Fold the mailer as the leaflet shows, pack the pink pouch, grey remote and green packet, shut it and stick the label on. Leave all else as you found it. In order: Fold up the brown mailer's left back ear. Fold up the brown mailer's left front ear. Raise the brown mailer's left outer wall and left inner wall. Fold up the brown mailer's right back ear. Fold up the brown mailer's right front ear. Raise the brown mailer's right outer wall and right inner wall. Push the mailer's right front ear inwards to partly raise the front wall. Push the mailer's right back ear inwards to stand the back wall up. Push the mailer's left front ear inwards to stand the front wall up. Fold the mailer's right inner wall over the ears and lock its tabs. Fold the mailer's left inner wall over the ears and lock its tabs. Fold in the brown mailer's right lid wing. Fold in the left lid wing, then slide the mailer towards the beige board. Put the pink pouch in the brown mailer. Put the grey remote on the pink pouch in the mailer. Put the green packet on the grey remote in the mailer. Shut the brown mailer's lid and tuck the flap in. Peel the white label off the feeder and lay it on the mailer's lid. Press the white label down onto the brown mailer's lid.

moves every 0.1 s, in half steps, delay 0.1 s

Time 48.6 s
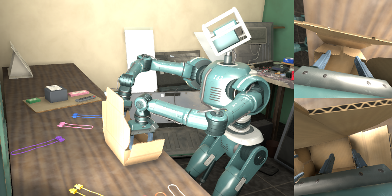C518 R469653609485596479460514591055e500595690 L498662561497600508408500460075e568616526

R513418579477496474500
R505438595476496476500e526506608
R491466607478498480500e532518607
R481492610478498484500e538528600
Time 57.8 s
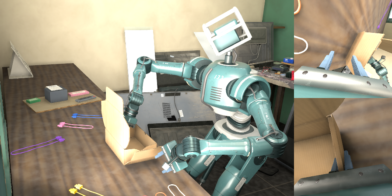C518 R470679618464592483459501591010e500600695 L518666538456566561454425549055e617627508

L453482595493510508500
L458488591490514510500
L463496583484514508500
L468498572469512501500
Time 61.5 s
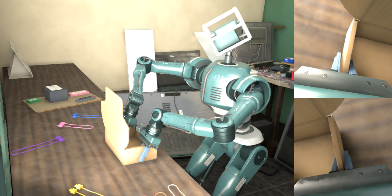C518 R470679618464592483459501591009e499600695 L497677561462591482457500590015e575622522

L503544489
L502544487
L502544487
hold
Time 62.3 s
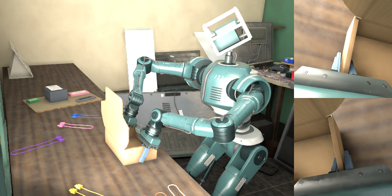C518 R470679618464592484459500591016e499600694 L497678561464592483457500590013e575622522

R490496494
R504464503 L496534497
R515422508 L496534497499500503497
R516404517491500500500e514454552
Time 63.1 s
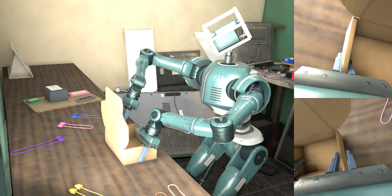C518 R471656623463588469459514590022e504591711 L497678562464592483457500590009e574622523

R410472527447508499500
R397478514449508498500
R396480497453508498500e502528508
R412484463464508496500
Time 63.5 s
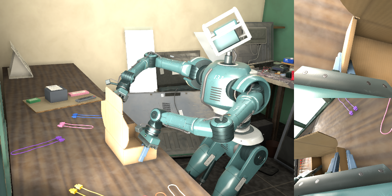C518 R454648630461570440464548580022e510599727 L497678562464592483457500590009e574622523

R437488434475506495500
R473496449485502497500
R506502477
R540506494
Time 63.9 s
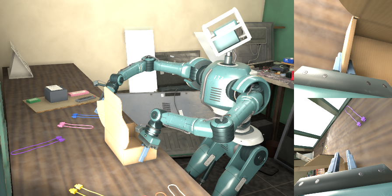C518 R440645623458557429468564570022e506603721 L497678561464592483457500590009e575622522

R563508496
R574512485503496496500 L496534500496502502500
R574514469
R569514459e497490495
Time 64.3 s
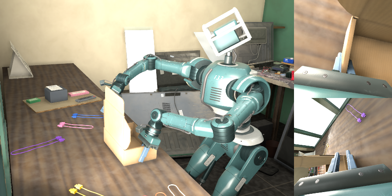C518 R449644624458556429469565569022e509602726 L497678561464592482455499589009e575622522

R558512455e491494482
R545510449e485500472
R534510441e479506461
R523508429e473504442
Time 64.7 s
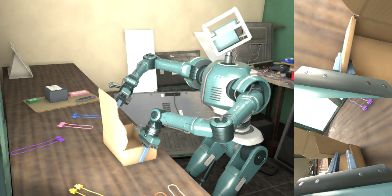C518 R461645616459556428468565569022e508601724 L497678561465592481454501589009e574622523

R514506420e472500431
R496504420
R478502430
R467504447
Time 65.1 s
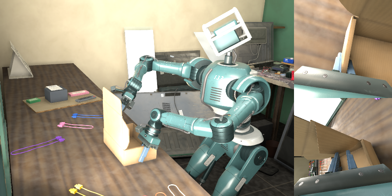C518 R464645600460557428468565569022e503601711 L497678561464592481455501589009e574622523

R465504464
R473504483
hold
hold
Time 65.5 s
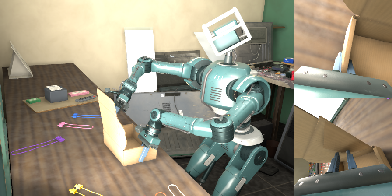C518 R459645592460557428468565569023e500601702 L497678561465592481455501589009e574622523

hold
hold
R502506504502500499500
R528506535509498500500
R553508569518494500500e517474561
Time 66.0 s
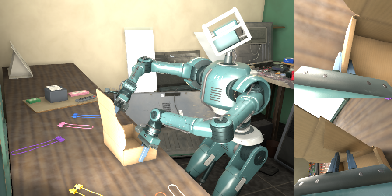C518 R459645592460557428468564569023e501601702 L497678561465592481455501589009e574622523

R558516583531492499500
R549522574540492499500
R538526559551492498500
R530528552557492497500
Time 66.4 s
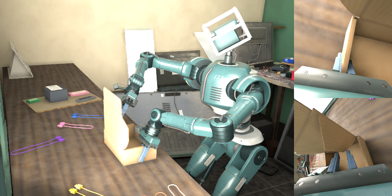C518 R471647607463570439465550579022e504595713 L497678561464592482456501590009e574622523

R525528548560492497500
R521530548560492497500
R514536538549494499500
R504544525536494499500e494488460
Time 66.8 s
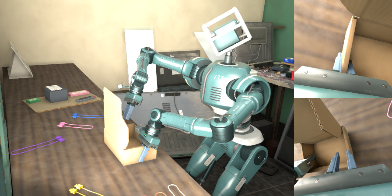C518 R477652618468590471460515591022e503588706 L497678561464592482456501590009e574622523

R493552508520498499500
R484556495
R482562492
R484558491
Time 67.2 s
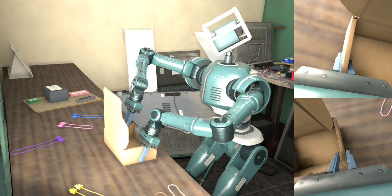C518 R477662621469594486459500591022e502589699 L497678561464592482456501590009e574622523

R490538494
hold
hold
R496502497
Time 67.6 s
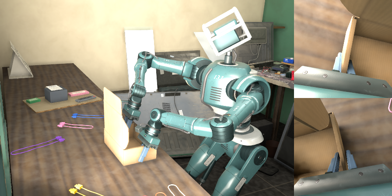C518 R475670620469594486459500591022e501593697 L497678561464592482456501590009e574622523

hold
R496502497499498498486 L497532499499502503513
R493504495 L495516498
R487504493500496500500 L491502496
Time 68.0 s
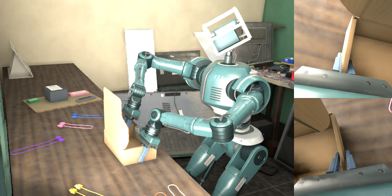C518 R475670620469594485458500591015e501593697 L497678561464592482456501590014e574622523

L490498494
L494494497
L507458505
R500502500500500500497 L518416508500500504500
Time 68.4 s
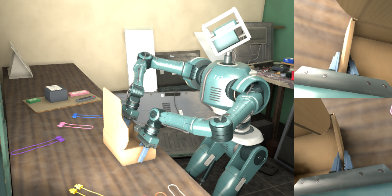C518 R473670619469594485457500590010e501593697 L496676561464591482456501590022e574621523

R499508498 L526402502506498508500
R496514497 L527412490514498513500
L519430467525498525500
L507446446532498535500
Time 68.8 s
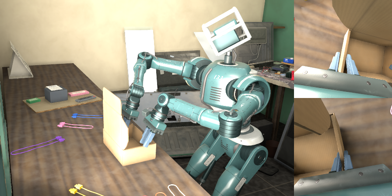C518 R473670619469594485457500590009e501594697 L501656560456589488456491589022e579614517

R497516499 L490462426535494540500
L471470411533492541500
L451476408531490538500
L434478419530492536500
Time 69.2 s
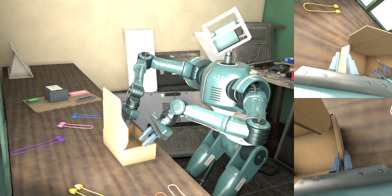C518 R473670619469594485457500590009e501594697 L498648543432573505460457581022e601616508

L417482456526494527500
L415486489521494518500
L445494511512498510500
L488500520
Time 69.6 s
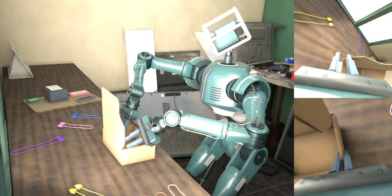C518 R473670619469594485457500590009e500594697 L482644535420558513466436569022e601619509

L521504534
L539506552
L538506566
L525508573
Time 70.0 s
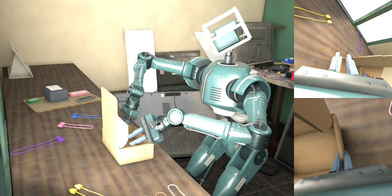C518 R473670619469594485458500591010e501594697 L488643540419557513466436569022e603620508

L513508575
L503508573
L491504568
L478504564
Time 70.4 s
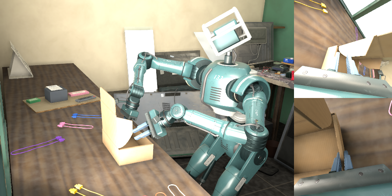C518 R473670619468594486459500591010e500594696 L491644554419557514466436569022e601622509

L461502562e436504525
L445502559
L438500545
L435502528
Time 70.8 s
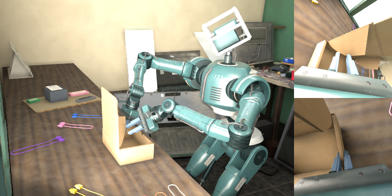C518 R473670619468594485458500591010e500594697 L482644567419557514466436569022e588624514

L440502507
L452502494
L470502491
hold
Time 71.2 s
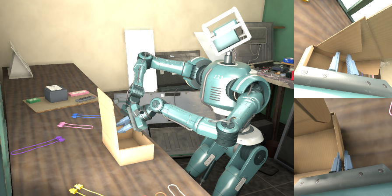C518 R473670619468594485458500591009e500594696 L471644569420558514466436569022e578624520

hold
hold
hold
L506502499
L546502501496502493500
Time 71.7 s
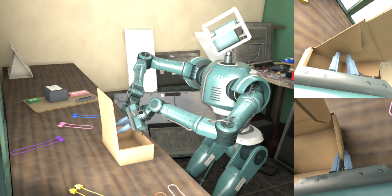C518 R473670619468594485458500591009e500594696 L470644568419558514466436569022e578624521

L589502500490506485500
L609500496489506479500
L613496494493504474500
L614490489496500471500
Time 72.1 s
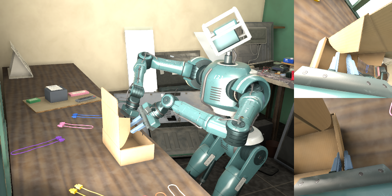C518 R473670619468594485458500591009e500594696 L489643568427567513462444574022e586621515

L614484484496498468500
L612484481497496465500
L606484482498496467500
L567490489499498478500
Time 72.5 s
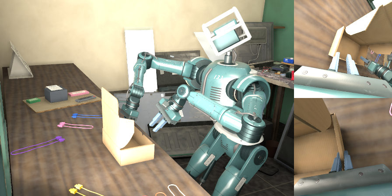C518 R473670619468594485458500591009e500594696 L513640565443582510449456574022e596614509

L525498496
L502502499
hold
hold
hold
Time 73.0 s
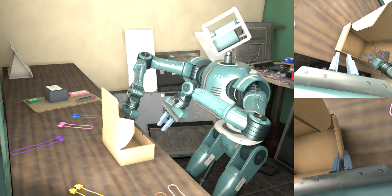C518 R473670619468594485457500591009e500594696 L519639564449585509446460574022e600611508

L497502499
L495502498
hold
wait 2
R493508513 L541502467498492488500
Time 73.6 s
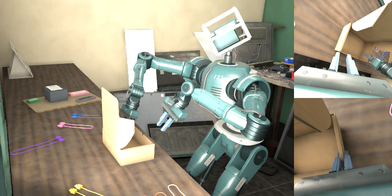C518 R473670619468594485457500591009e500594696 L519639564449585509446460574022e600611508

R484504529 L582502433498482476500
R474502557500496500500e509496552 L600498419497478472500
R470502575500494500500e514496565 L598498420496478471500
R467502583500494500500 L599500422496480471500
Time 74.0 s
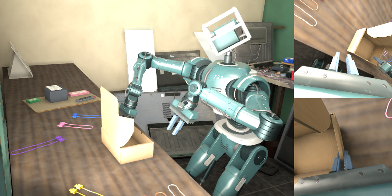C518 R470670625469594484456500590009e501593702 L532639552460592504434468568022e612609505

R467502586500494500500 L601500421497478470500
R468502585500492500500 L603500420497478470500
R467502583500492500500 L595498427497480472500
R467502583500494500500e529504559 L561498454498488483500
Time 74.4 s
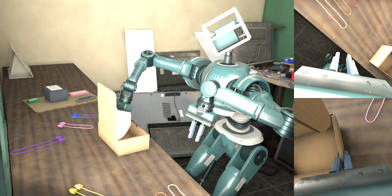C518 R463670643470594483451500587009e506595718 L554639536480598497419485557022e630606505

R466500584500494500500 L522500482
R465500582500494500500
R466500581500494500500 L498500501499500498500
R469500582500494500500
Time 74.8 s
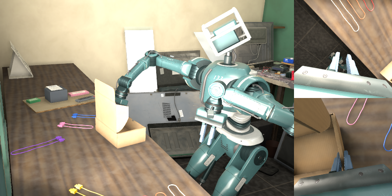C518 R457670662471594481447500585009e513597731 L561638530487599496416492553022e636606506

R467500583500492500500
R465500582500492500500e526504532
R468500576500494500500
R481500549
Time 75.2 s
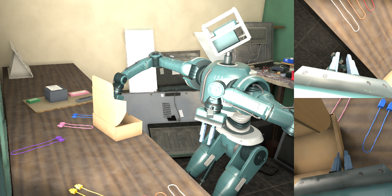C518 R450670680472594480442500581009e519599739 L561638530488599495416492553022e635606506

hold
hold
hold
hold
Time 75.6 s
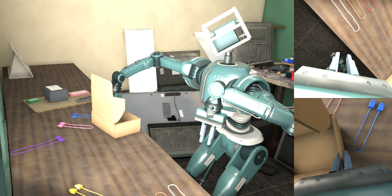C518 R448670686472594480441500581009e521600741 L561638530488599495416492553022e636606506

hold
L502500499
R503498501
R504498503
R503498501
hold
